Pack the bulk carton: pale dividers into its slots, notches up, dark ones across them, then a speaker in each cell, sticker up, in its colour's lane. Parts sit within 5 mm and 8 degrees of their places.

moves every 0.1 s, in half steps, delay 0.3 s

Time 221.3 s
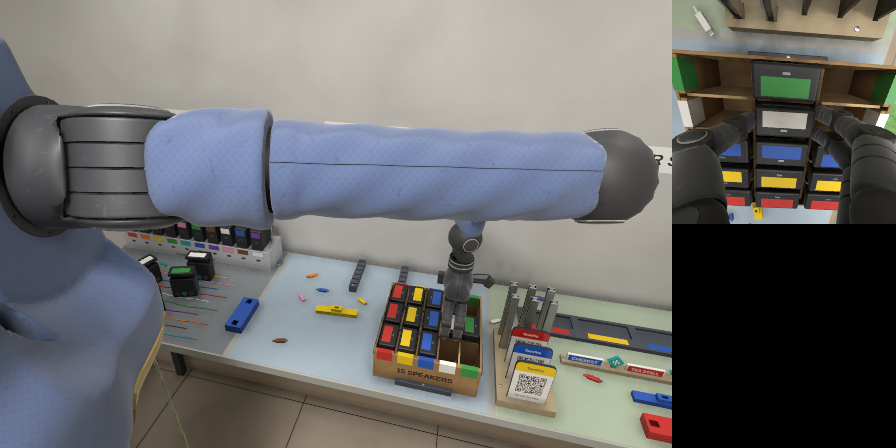C531 R579704463501600500473500404075t500451677i515549678m485548678e583557374

Rt500497500i500503500m500503500
Rt500496500i500504500m500504500
Rt500495500i500505500m500505500
Ri500503500m500503500
Ri500501500m500501500
hold
R498492498
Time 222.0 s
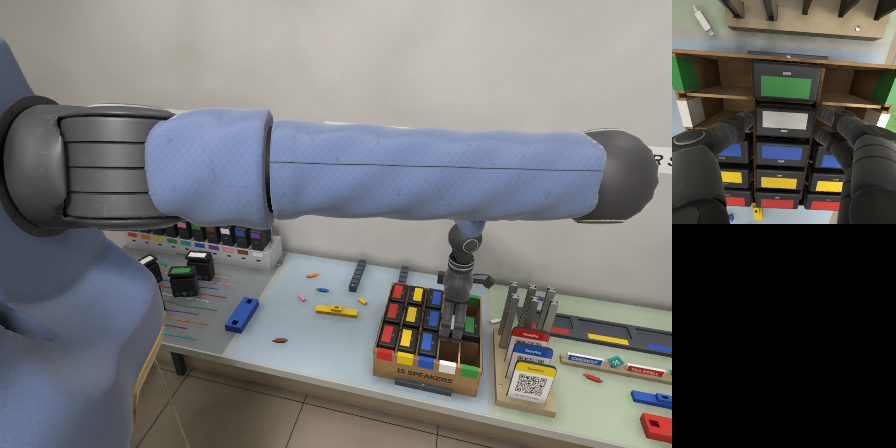C531 R579705463501600499473500404084t500446677i515553678m485553678e583557374

R494474501
R484452503
R455436510500498500500
R424432519500496500500
R399448528500496500500
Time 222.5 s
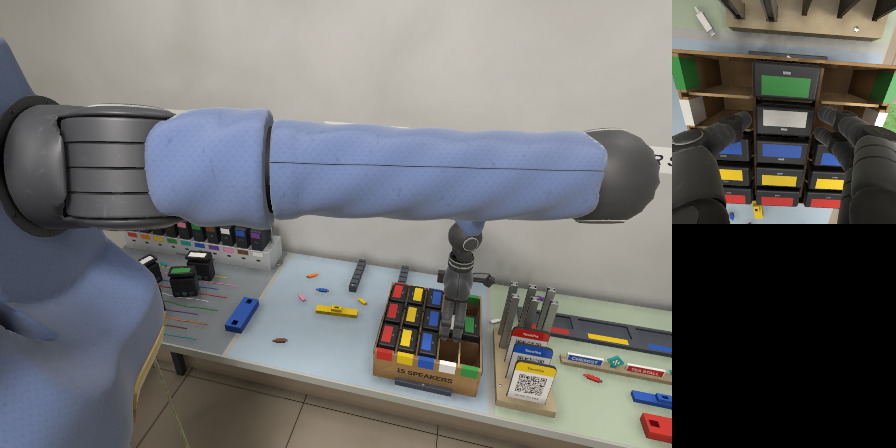C531 R578701464501600500473500404086t500445677i515554678m485554678e583556372

R384468534498496500500
R379484537498496502500
R381492537498496502500
R380498533500494500500e488522573
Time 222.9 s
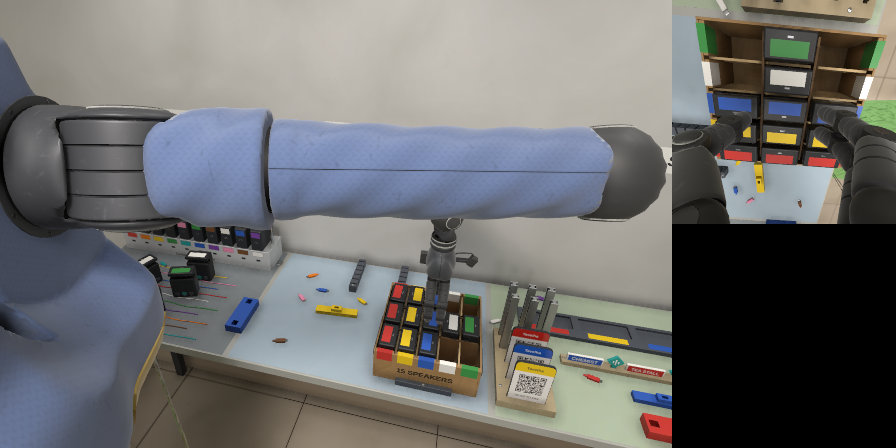C531 R564690468501600500475501403086t500445677i515554678m485554678e583555373

R378498533500494500500e485524578
R378496533e480524585
R378498532498496502500
R380498533500494502500
